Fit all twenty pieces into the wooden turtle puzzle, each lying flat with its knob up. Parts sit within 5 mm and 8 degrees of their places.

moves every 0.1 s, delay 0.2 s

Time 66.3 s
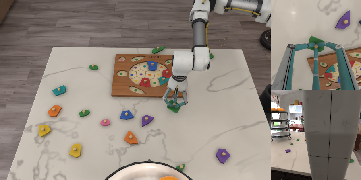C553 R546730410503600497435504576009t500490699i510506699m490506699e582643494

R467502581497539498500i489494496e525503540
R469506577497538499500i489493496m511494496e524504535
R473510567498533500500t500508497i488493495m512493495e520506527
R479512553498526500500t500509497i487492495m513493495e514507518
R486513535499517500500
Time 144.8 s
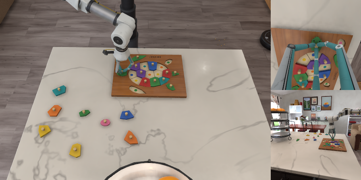C553 R481739468495599513543490590007t500492698i509506698m491507698e417641517

R499503505493500498500t499510497m529485485
R500502504
hold
hold
Rt499509497i471494488m529485486
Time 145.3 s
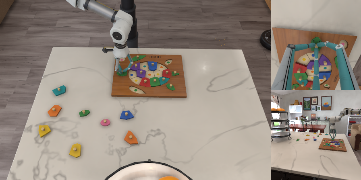C553 R481741469497600504542498591007t500492698i509506698m491507698e413640520

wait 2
R500500501t499505499i485497495m515493494
Rt500501500i500500501m500500501
R500499501t500499500i501501500m499500500
Rt500498500i501501500m499501500
Rt500498500i501501499m499501499
R500497502t500497500i501501500m498501500
R500491502t500490500i508505500m492504500
R499484502t500484501i513507501m486506501
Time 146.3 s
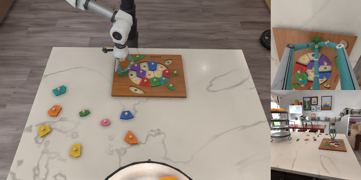C553 R481741469497600504542498591013t500489698i512507699m489509698e413640520

R496483500t500483501i514507501m486506501
R492484499e493503505
R479486495499500500500i504502500e490501508
R464486489e483500514
R444488483499500499500t500499500
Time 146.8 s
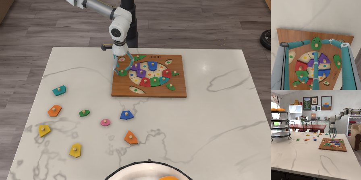C553 R479736469497600504542498591048t500470699i526515700m473516699e411639522

R430491479
R421495476499500499500
R417497475
R416498474e485500516
R415498474499500500500e489503512
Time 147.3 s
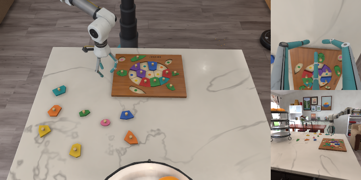C553 R456733460498600503542498591050t500468699i527516700m473516699e402638529

R415498473498500500500e493505507
R415499474e498506501
R417501474498500500500
R422505476
R433510479499500500500
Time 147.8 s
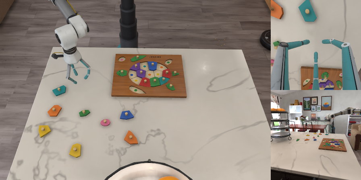C553 R422733449499600501542499591050t500468699i527516700m473516699e396638535

R446513484499500500500
R465513490
R480511495
hold
hold
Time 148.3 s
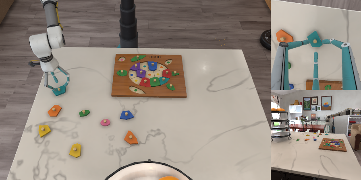C553 R398737441501600501542499591050t500468699i527516700m473516699e399641532

R501500501
hold
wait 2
R503504502t500505500i495497500m504497500
R503510502499500500500t500511500i490494500m509494500
R504513502t500512500i490494500m510494500
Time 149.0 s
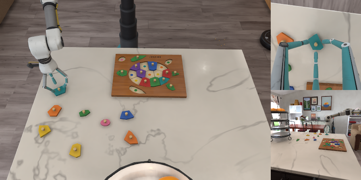C553 R397739440500600500542500591050t500468699i527516700m473516699e400642531

R503512502t500512500i489494500m510494500
Rt500511500i491495500m510494500
R501503502t500507498i491495497m509495497
Rt500501500i499499500m501500500
Rt500500501i499499500m501500500
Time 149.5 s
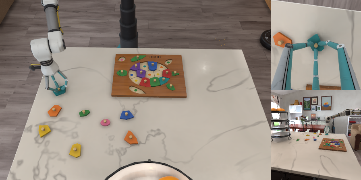C553 R397743440500600499542501591017t500486699i513508700m486508699e400643531

Rt500511497i487493496m512493496
R502498502t500521491i474485487m526485488
R502491502t500519492i476486488m523487489
R504481503500501500500t500515494i479487490m521488491
R510470506500505500500t500514495
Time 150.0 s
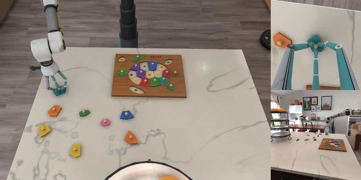C553 R397744440500600499542501591008t500490698i509506699m490506698e400643531

R521464510500510500500
R539468516500518501500
R555476522500526501500e494490507
R569486527500534502500e497492504
R578493530500538502500t500517494i477486489m524487489
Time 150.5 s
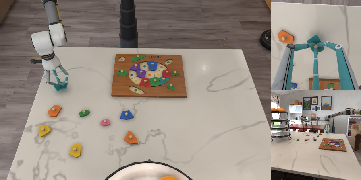C553 R403734442500600499550501586008t500490698i509506699m491505698e397639534

R582497532500541502500t500518493i475484487m525486488
R584498532500541501500
R585499532501542501500t500517493m525487488
R584499532501542501500i476485488e519505478
R584499532501542501500
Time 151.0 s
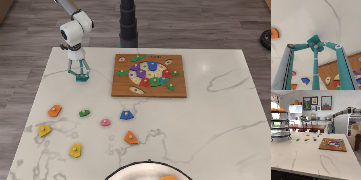C553 R432731453496600499586504551007t500490698i509505699m491505698e396634536

R584499532501542501500
R584499532501542501500i475485487
R583499532502542501500
R583499531502542501500
R583499531502542501500
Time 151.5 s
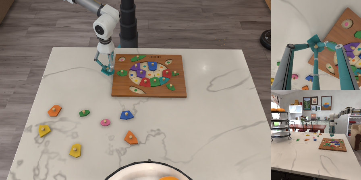C553 R465731466495600503600505496008t500490698i509505699m491506698e404636527

R581502531502541500500
R578505530502540500500
R566510527502534500500
R553513522502528500500
R535513515501518499500i474485487m526486488
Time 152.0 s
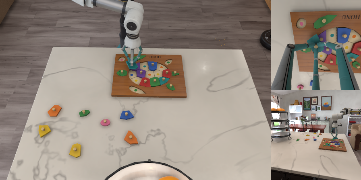C553 R498731479496600508582507443008t500490698i509505699m491506698e420640515

R520511509500511499500
hold
hold
hold
hold
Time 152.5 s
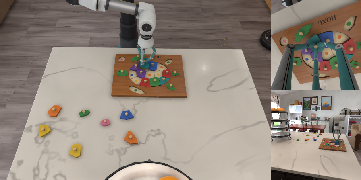C553 R513736484498600510565508424007t500490698i509505699m491505698e430643510

hold
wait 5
R498500502
R497502502499501498500
R496504502
R496504501499502498500t500516494m526487487
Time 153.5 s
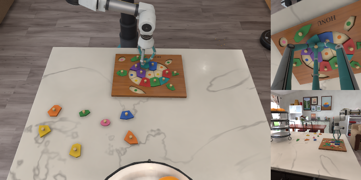C553 R513737485499600510564508424007t500490698i509505699m491505698e430643510

R498504501
R499503499
R500502498499500499500
R500501498498500499500
R500501500496500499500
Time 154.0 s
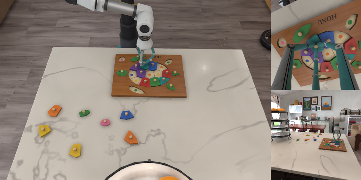C553 R512739484501600509563506422007t500490698i509505699m491505698e428643511

R499502502495500500500
R499503504493500500500
R499503505493500499500
R499504506494500499500
R499502505496500499500
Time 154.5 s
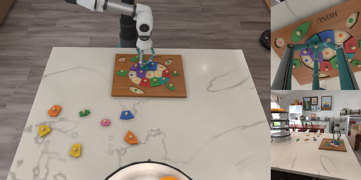C553 R512741483502600503563501422007t500490698i509505699m491505698e428642511

hold
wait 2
Rt500513495i478488489m521489490
R500498501t500505499i492495497m508496497
Rt500499500i501500500m499500500
Rt500499500i501501500m499501500
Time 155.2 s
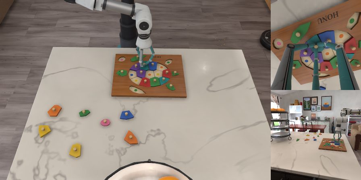C553 R512742484503600498563497422008t500490698i509505699m491505698e426642512

Rt500499500i501501500m499501500
R500496502t500498500i501501500m499501500
R499490502t500495500i505503500m496502500
R499482502t500488500i510506500m490505500e496503501
R500469502500500502500t500484501i514508501m486508501
R500460502501500503500t500487501m488507501
R501460501i507504500
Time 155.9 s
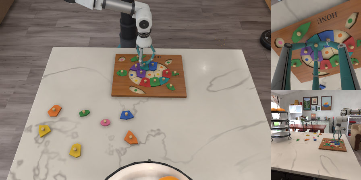C553 R512738484503600498563497422029t500479699i518511699m483510699e425642512

R500467501
R500479501t500499500
R499489502501500501500
hold
hold
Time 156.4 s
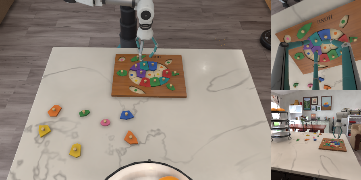C553 R512726484500600499563499422050t500469700i528516699m473516700e425642513

hold
B499500501
B493499510
B481498526
B469496544
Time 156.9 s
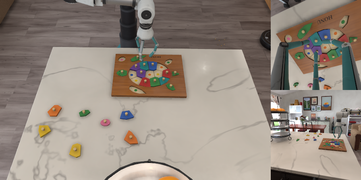C553 R513726484500600500563500422050t500469700i528516699m473516700e425642513

B460494557
B455493564
B455494563
B460495555
B470496542
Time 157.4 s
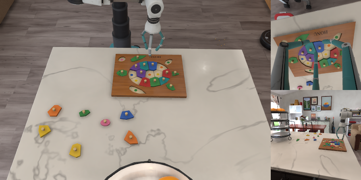C553 R524725497500600500576500435050t500469700i528516699m473516700e432642509

B483498525
B492499510
B490497506
B481494512
B469491521
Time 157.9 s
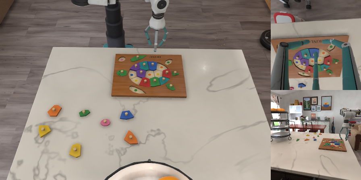C553 R528726504499600500583500444050t500469700i528516699m473516700e437642506

B459488528
B451485533
B444482537
B439481541
B436480544
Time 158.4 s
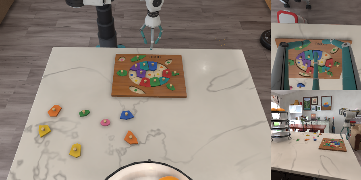C553 R521725508500600500588500452050t500469700i528516699m473516700e431642502

B435480544
B435480544
B438480542
B443482539
B450484534
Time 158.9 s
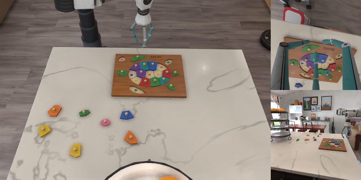C553 R509726513500600500594500466050t500469700i528516699m473516700e421642492

B458487528
B467490522
B477494516
B488497508
hold
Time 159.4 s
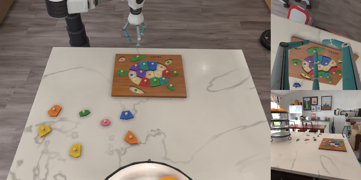C553 R500726514500600500597500477050t500469700i528516699m473516700e414642484

hold
hold
hold
hold
hold
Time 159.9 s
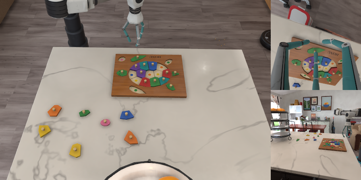C553 R499725515500600500597500478050t500469700i528516699m473516700e414642483

hold
hold
R495498495500499500500
R491499488500498500500
R483499474500496500500
R474499461500494500500
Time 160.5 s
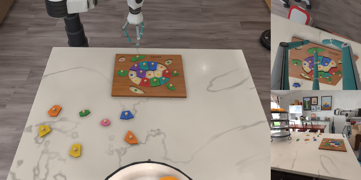C553 R499726514500600500598500478050t500469700i528516699m473516700e413642483

R466498447500492500500
R461498438500491499500
R458498432500490500500e452490500
R456498430500490500500e454494501
R456498430500490500500
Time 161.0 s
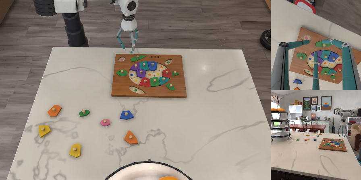C553 R490726498500600500599500486050t500469700i528516699m473516700e400638481

R456498430499490500500
R455499430499489500500
R456499430499489500500
R456499430500489500500e480499504
R456499430500489500500e486501503
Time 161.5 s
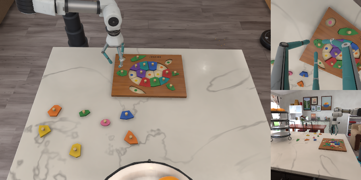C553 R473726469500600500600500500050t500469700i528516699m473516700e383635482

R456498430499490500500e490504502
R457498430499490500500e497506500
R457498430499490500500
R457500430499489500500
R458505432499489500500
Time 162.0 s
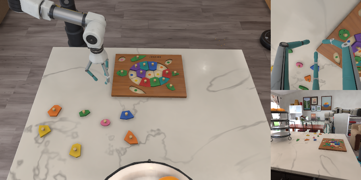C553 R456726440500600501599500515050t500469700i528516699m473516700e375635484

R459512435499490500500
R465522444499491500500
R472528456499493500500
R482528472
R490523484498497501500
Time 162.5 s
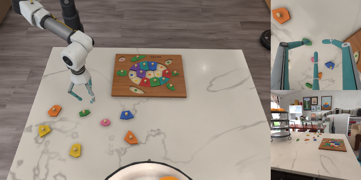C553 R440729413501600501596499529050t500469700i528516699m473516700e380639482

R495514494
hold
hold
hold
hold
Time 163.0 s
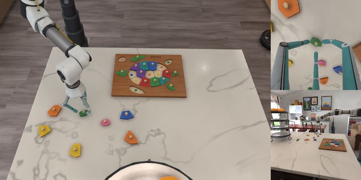C553 R435738404500600500594500533050t500469700i528516699m473516700e386642482

R500505504t500506500i495497500m505497500
R501511505t500511500i491494500m510494500
R501514505t500512500i490494500m510494500
R501512504t500512500i490494500m510494500
R500507503t500510500i490494500m509495500
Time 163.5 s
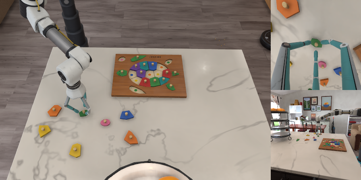C553 R436740405500600500594500533034t500477700i521512699m480512700e386643482

R500503503t500507498i491495497m509494497
R499501503t500501500i499500500m501499500
Rt500502499i498499499m502499499
Rt500511497i487493496m513493496
R500497503t500520492i475486489m525486489
